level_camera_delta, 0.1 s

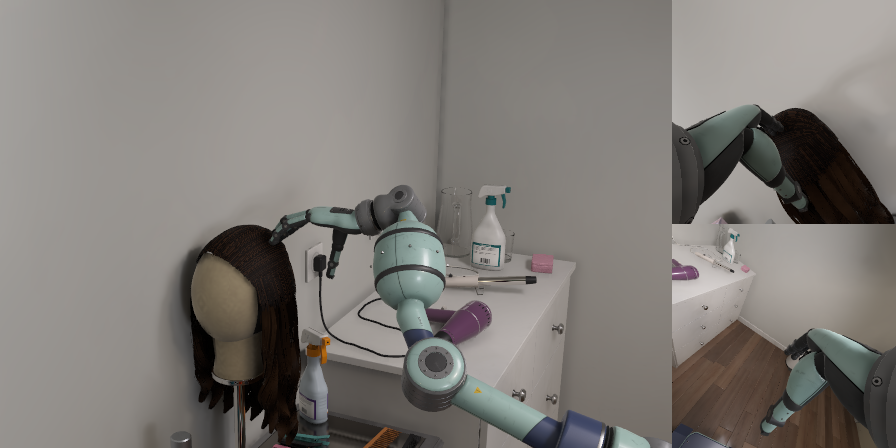R 747 479 1336, 0 100 0, 43 0 90, 96, tips 15 -12 123, 21 106 124, 4 106 125, -13 107 122. L -52 510 1544, -50 85 14, 83 52 -21, 96, tips 15 12 123, 21 -105 125, 4 -107 125, -13 -107 122. Camera 1743, 0 28 96, 100 -1 0

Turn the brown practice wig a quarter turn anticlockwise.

R498500502500500500500 L498508504498502497500t500500500i500498499m503504501r500500500
